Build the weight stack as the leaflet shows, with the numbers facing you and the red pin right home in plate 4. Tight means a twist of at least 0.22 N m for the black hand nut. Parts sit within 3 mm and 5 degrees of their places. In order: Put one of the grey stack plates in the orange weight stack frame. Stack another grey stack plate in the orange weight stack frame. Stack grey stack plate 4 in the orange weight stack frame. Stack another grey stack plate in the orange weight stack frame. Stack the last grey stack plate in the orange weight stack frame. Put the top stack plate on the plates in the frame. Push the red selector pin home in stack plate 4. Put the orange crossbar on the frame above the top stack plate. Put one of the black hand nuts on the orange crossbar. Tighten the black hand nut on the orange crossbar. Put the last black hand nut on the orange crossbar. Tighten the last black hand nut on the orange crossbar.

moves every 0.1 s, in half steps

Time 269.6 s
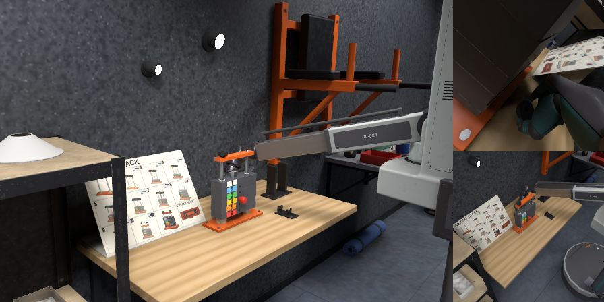C512 R504639618500600500438500421014t515521622i515569623m507532575r492528568l484530559e539582630

R504456508
R511430521500508500500i502485497m500500497r499500497l500501499
R518410533500514502500
R522400541500522500500
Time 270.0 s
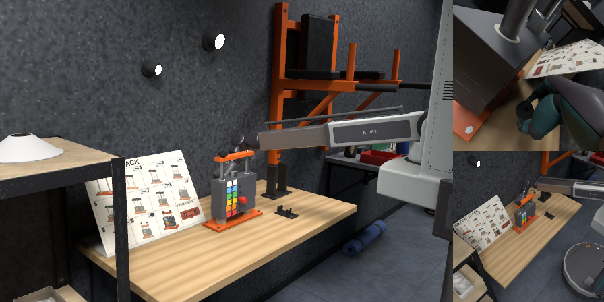C512 R506625622500600501433500425014t515521622i515569623m507532571r492528565l483531557e543570633

R522394543500526500500
R516390527500526500500
R507386510500524500500
R499388488500520500500
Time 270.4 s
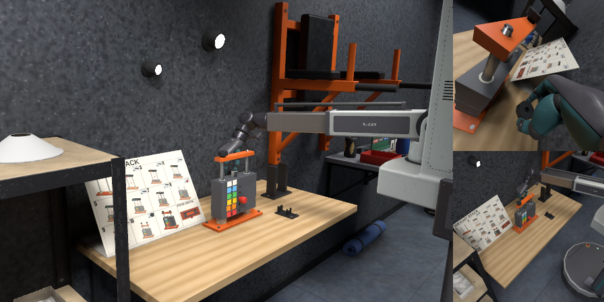C512 R509601627500600500420500440014t515521622i515569623m507532571r492528565l483531557e550549634

R501388476500516500500
R506390464498512500500
R518396457498508500500
R537406450500500500500
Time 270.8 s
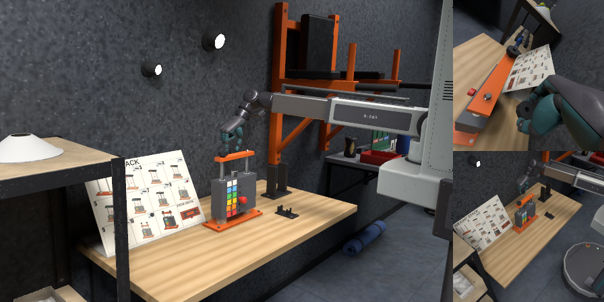C512 R510577619500600500415500448014t515521622i515569623m507532571r492528565l483531557e554529625

R555424449500494500500
R562446455500490500500
R560468465498488498500
R541488478498492498500
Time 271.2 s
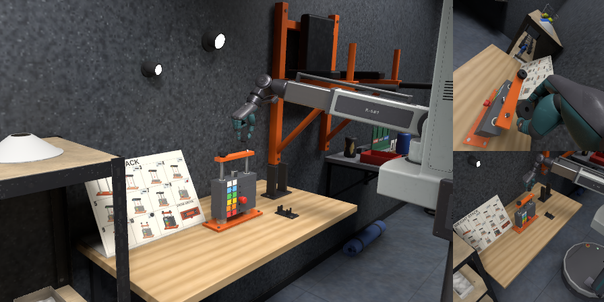C512 R523564609500600501418500443014t515521622i515569623m507532571r492528565l483531557e565518617

R520498491
hold
R500500504498498500500
R500500504
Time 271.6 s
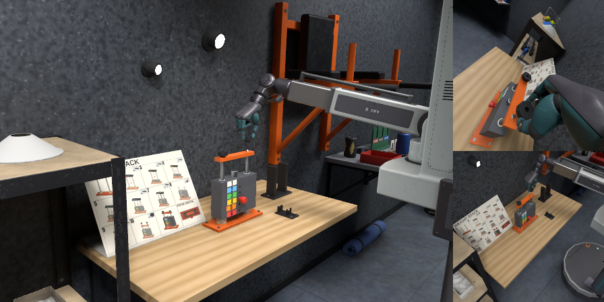C512 R525564608500600500419500441014t515521622i515569623m507532571r492528565l483531557e567518616

hold
hold
R500508502
R500518504
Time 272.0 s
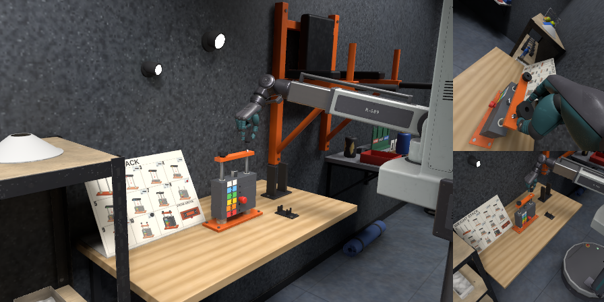C512 R525565608500600500419500441014t515521622i515569623m507532571r492528565l483531557e567519616

R502526504
R502530504500500502500
R502528504
R500520504
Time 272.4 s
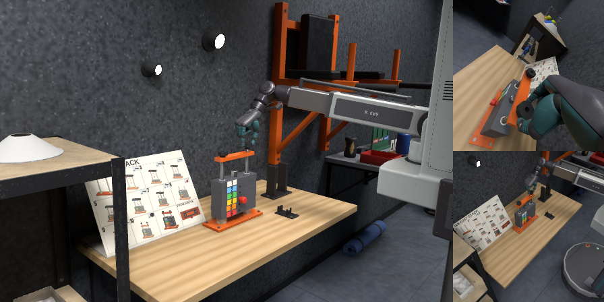C512 R525571608499600500419499441014t515521622i515569623m507532571r492528565l483531557e568524616

R500512502
R500508502
hold
hold
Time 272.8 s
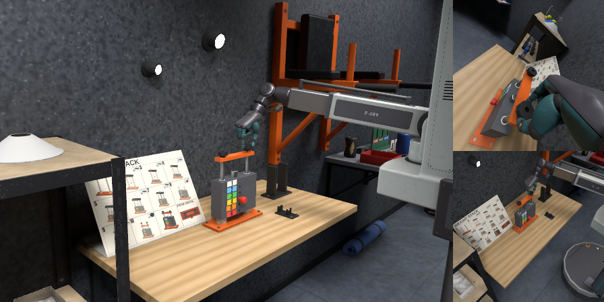C512 R525573608499600500419499441014t515521622i515568623m507532571r492528565l483531557e568526616

R500502504500546500500
R502502504500594500500
R504502502500610502500
R502502502500612502500
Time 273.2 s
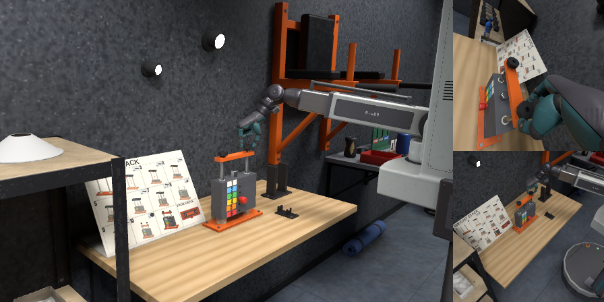C512 R525573608499600500400499502014t513522622i515569623m507532571r492528565l483531557e575526605

R502502502500612500500
R502500502502612500500
R502500502502614500500t505514497m500501499r500501498
R502500502504606502500
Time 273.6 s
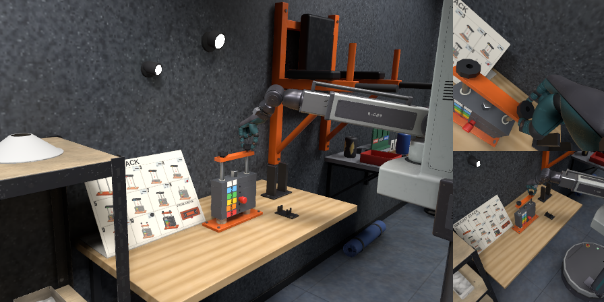C512 R525573609499600500434499575014t513522622i515569623m507532570r492529564l483531557e572526586

R502500502504568502500
hold
hold
hold
R500498500t502507499i501492499r500500499
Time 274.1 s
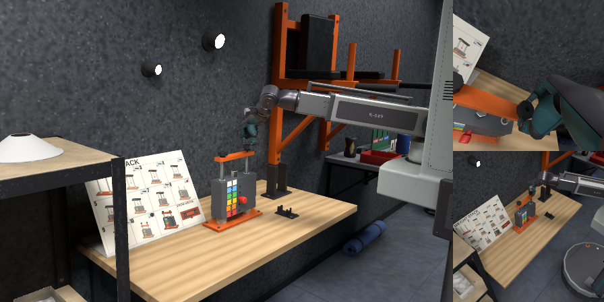C512 R526573609499600502450498586014t514522622i515569623m507533570r492529564l483531556e568526581

R500498500498502498500t499500500i500499500r500499500l500500501
Rt500499500i500501500r499500500l499500500
R500498502498500500500t500499500r500500499l501500500
Rt500499500r500501500l501500500
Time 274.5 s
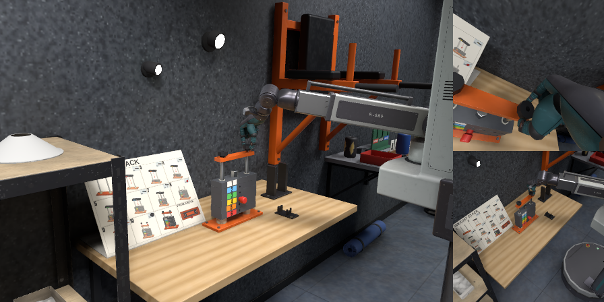C512 R525573608500600501450499587017t513521622i515572623m507533570r492529564l482531556e567526581

R500498502498492500500t500498500i501500500l501500500
R500500502498454498500t500496500i500503500
R500500502498412498500t500497500
R502498504498392500500t501498500i500503500m500500502r500500501l500500502
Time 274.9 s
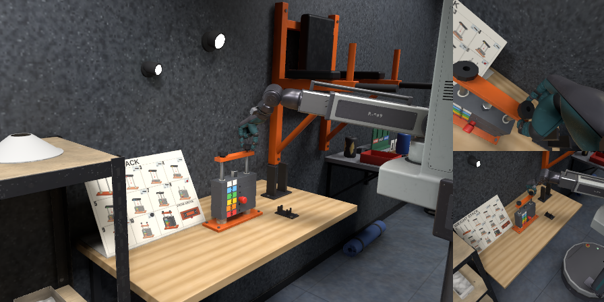C512 R525573608501600500424501565021t513518622i515574623m507533570r492529565l483531556e572526587

R500498504498388502500t501500500i500502500m500500506r500500507l500501505
R498498504498388502500m499501511l500500506
R498498504498386502500t501500500m499502511l500500507
R500498502498386502500i500501500m500501507r499502507l500501507
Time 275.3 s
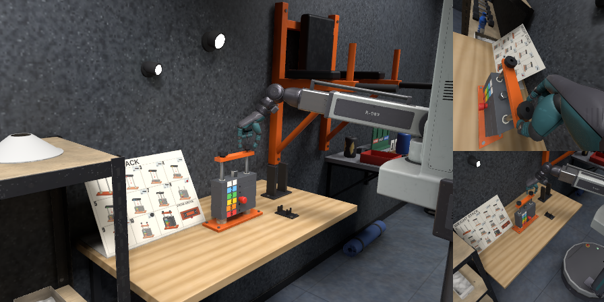C512 R525573608501600501401501488022t514518622i515576623m506533580r492529571l482531562e574525605

R500498502498394502500m500501505r499502506l500501507
R500498504496434502500m500501503l500501502
R500498504496476500500m500501503r500501502l500501502
Rm500501502l500500502
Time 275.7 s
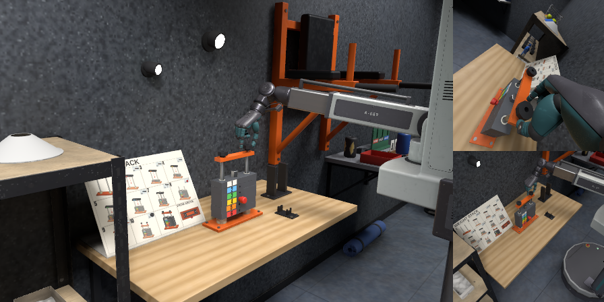C512 R525572608500600500419500441023t515518622i515577623m506535585r491531577l482532567e567525616

Rm500501502l500500503
R500500502500500500500m500501501
hold
hold
R509500526
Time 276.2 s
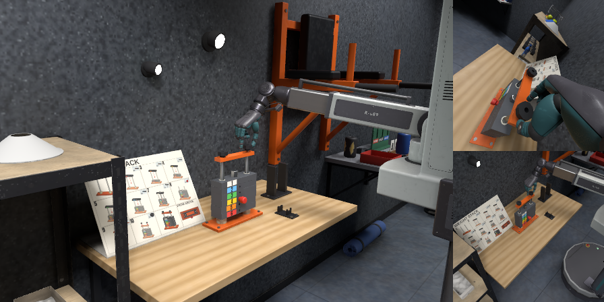C512 R525572608500600500419500441024t515518622i515577623m507536586r491532578l482532570e567525616

R514498545
R514498545
R516498533
R527500525i500492500
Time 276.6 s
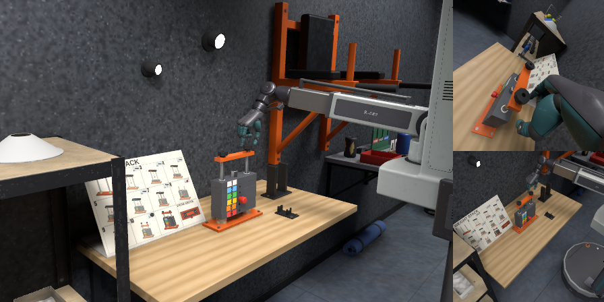C512 R528572617500600500419500441027t515518622i514584623m507536587r491532578l482532570e569525623

R539500516i501490500
R542498500i502488500
R539498482i502489500
R528500466i502494500
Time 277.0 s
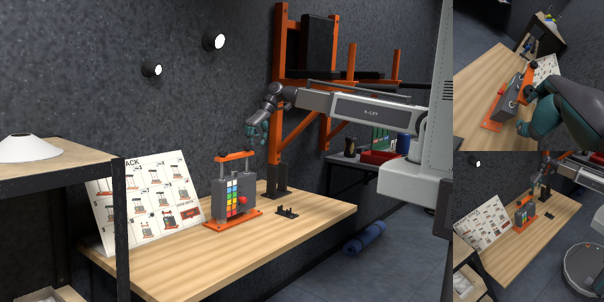C512 R536572616500600500419500442021t515518622i515572622m507536586r491532578l482532570e576525623

R512500463i501500500
R494500466i500504500
R482500471i499506500
R475500481i499510501
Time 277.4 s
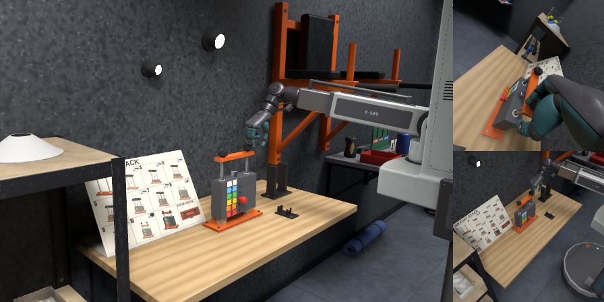C512 R535572608500600500419500441019t515518622i516569622m507536587r491532578l482532570e577525616

R470500496i498512501
R469500512i498512500
R469500526i497510500
R476500535
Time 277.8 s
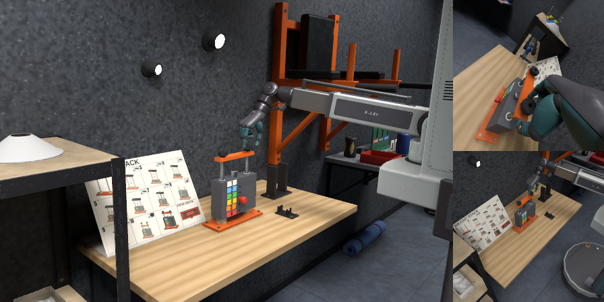C512 R528572610500600500420500441027t515518622i515585623m507536587r491532578l482532570e571525617

R486500537i498499500
R500500534i499496500
R512500529i499494500
R525500523i500493500
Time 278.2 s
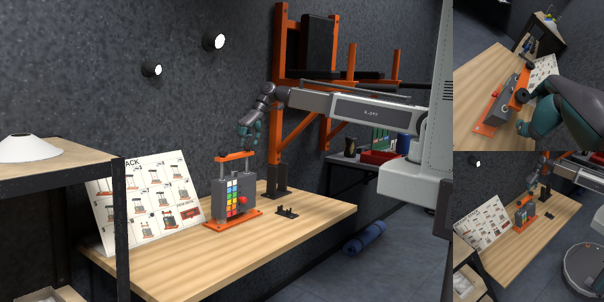C512 R528572617500600500419500441028t515518622i513586622m507536587r491532578l482532570e570525623

R535500514i501491500
R540500500i502488501
R541500484i502486501
R532500464i502489500
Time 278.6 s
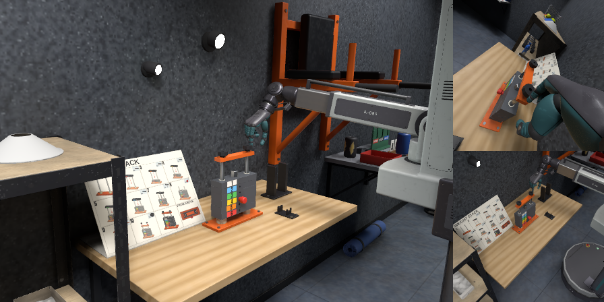C512 R536572616500600500419500442022t515517622i514573623m507536586r491532578l482532570e577525623

R514500459i501497500
R494500464i501503500
R480500471i500506500
R475498481i499510500
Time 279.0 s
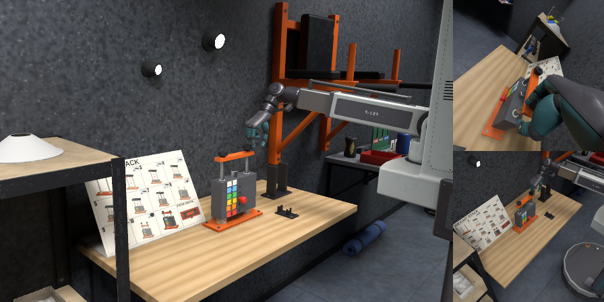C512 R535573608500600500419500441019t515518622i517568622m507536587r491532578l482532570e577526616

R472500496i498513500
R469500512i498512500
R467500526i497510500
R476500535
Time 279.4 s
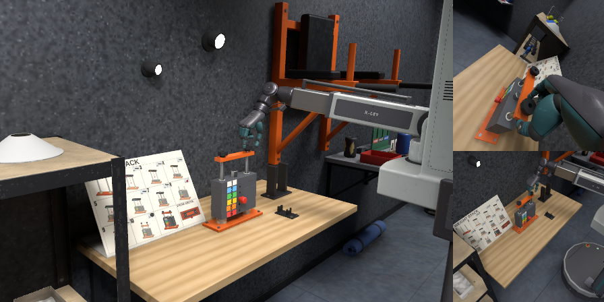C512 R528573610500600500420500441027t515518622i515584622m507536587r491532578l482532570e571526617

R486500537i498499500
R500500534i499496500
R512500529i500494500
R525500523i500493501
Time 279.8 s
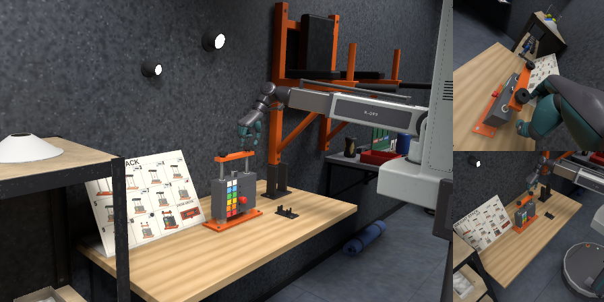C512 R528573617500600500419500441028t515518622i513585622m507536587r491532578l482532570e570525623

R535500516i501491501
R540500502i502487501
R541500484i503484501
R532500464i503487500
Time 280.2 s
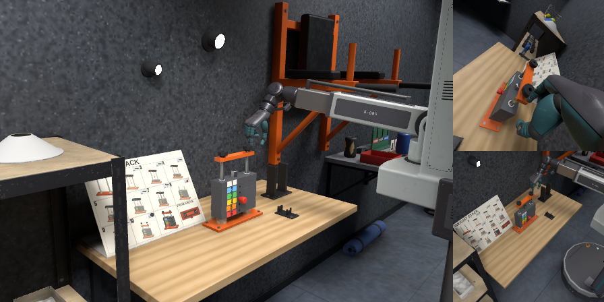C512 R536573616500600500419500442022t515517622i515573623m507536586r491532578l482532570e577526623

R514500459i502496500
R494500464i500502500
R482500471i499505500
R475500483i499509500
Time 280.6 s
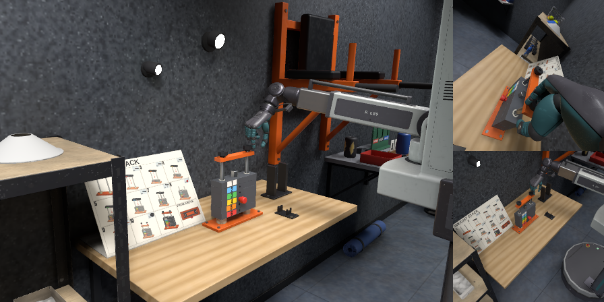C512 R535573608500600500419500441019t515518622i516567622m507536586r491532578l482532570e577526616

R470500496i498512501
R469500512i498513500
R467500522i497512500
R469498514
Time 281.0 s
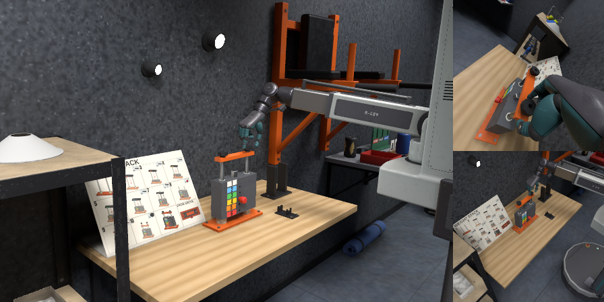C512 R528573609500600500420500441026t515518622i515583623m507536587r491532578l482532570e570526617

R474496497i498500499
R486496493i500496500
Ri500495500
Ri501496500
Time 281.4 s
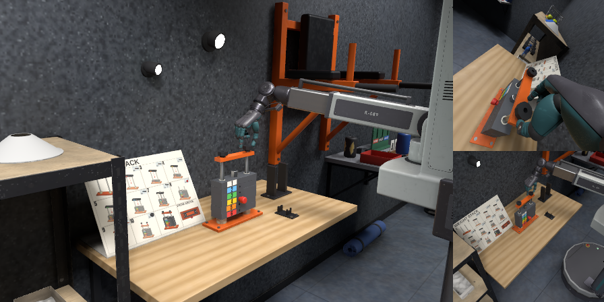C512 R525572608500600500419500441025t515518622i514579623m507536587r491532578l482532570e567525616

hold
hold
R500500502
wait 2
R507502526
R514502545
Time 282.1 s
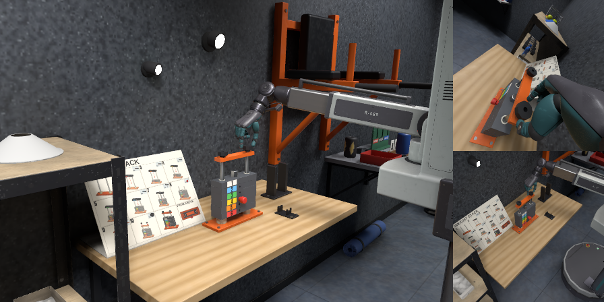C512 R526572610500600500419500441024t515518622i515577623m507536587r491532578l482532570e568525618

R516502545
R516500533i500496500
R525500525i500492500
R537500516i501490501
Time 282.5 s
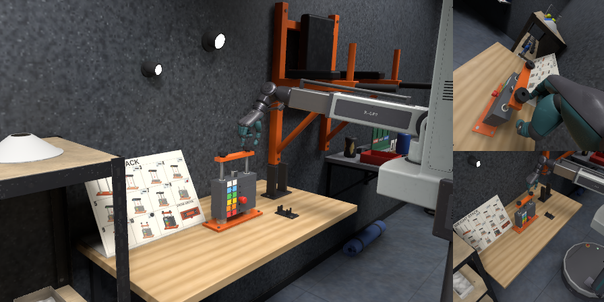C512 R529573617500600500419500441027t515518622i513584622m507536587r491532578l482532570e571525624

R542500500i502488501
R539500482i503488500
R528500466i502493500
R514500463i502499500
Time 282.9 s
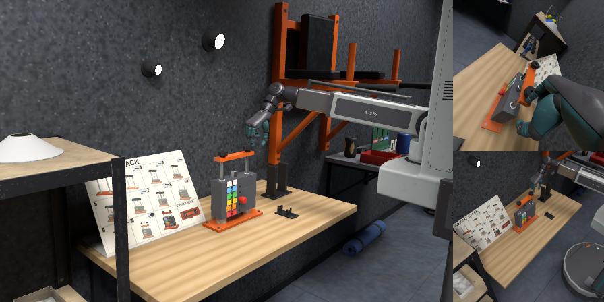C512 R536573615500600500419500441021t515518622i516571623m507536587r491532578l482532570e577526621

R496500466i500504500
R482500471i499507500
R475500481i498509500
R470500496i498512500
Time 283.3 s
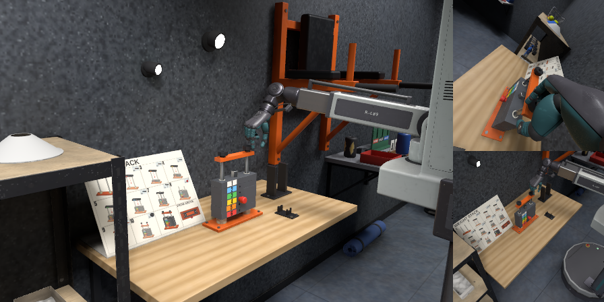C512 R534573608500600500419500441020t515518622i517569623m507536587r491532578l482532570e575526615

R469500512i497512500
R469500526i497510500
R476500535
R486500537i498499500
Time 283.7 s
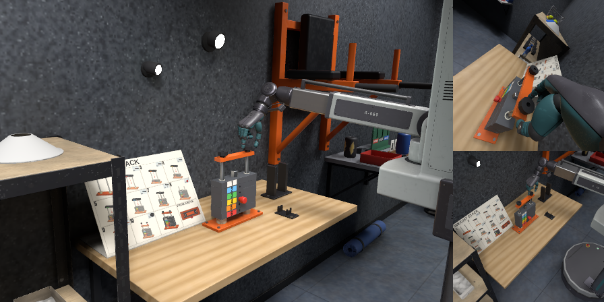C512 R528573611500600500420500441027t515518622i514585623m507536587r491532578l482532570e569526619

R500500534i499496500
R512500529i500494500
R525500523i501493500
R535500514i501491500
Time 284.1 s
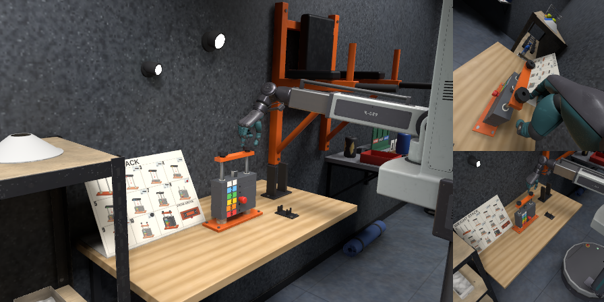C512 R529573617500600500419500441028t515518622i513586622m507536587r491532578l482532570e571526624

R540500500i502488501
R541500484i502487501
R532500464i503489500
R514500459i502497500
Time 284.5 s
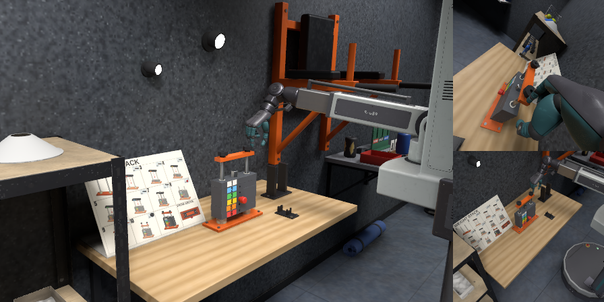C512 R536573615499600500419500442021t515518622i515572623m507536586r491532578l482532570e578526621

R496500462
R482500469i500504501
R475500481i499507501
R472500496i499508500
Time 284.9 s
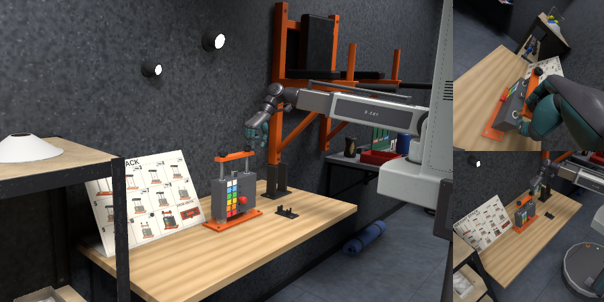C512 R534573608500600500419500441019t515518622i517568623m507536587r491532578l482532570e575526615

R469500512i498510500
R469500526i497510499
R476500537i497505499
R486500539
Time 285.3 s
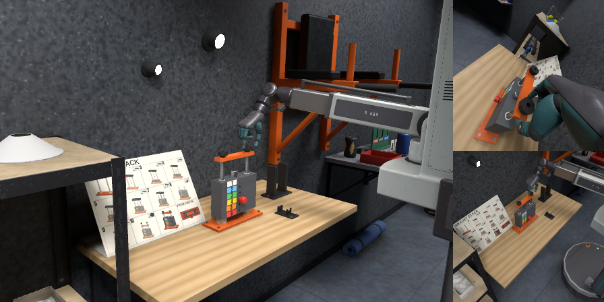C512 R528573611500600500420500441027t515518622i515584623m507536587r491532578l482532570e569526619

R500500536i498496500
R512500531i499494500
R525500525i500492500
R535500516i501490500
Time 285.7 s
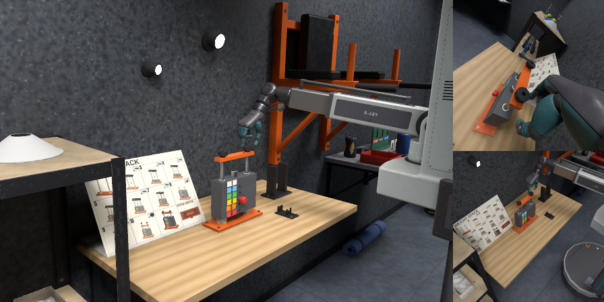C512 R529573617500600500419500441028t515518622i513586622m507536587r491532578l482532570e571526624

R540500500i502488500
R543500484i503483501
R544498464i504479501
R543498444i505473501
